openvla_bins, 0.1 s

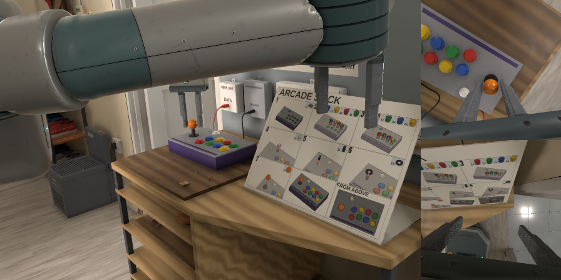R 267 -52 818, 8 95 31, 41 25 -88, 128. L -63 -59 1458, 8 95 31, -97 0 26, 41. Base. Camera 496, -8 -95 -31

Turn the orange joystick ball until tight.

128 128 128 128 128 128 255 128 128 128 124 87 115 83 128 128 128
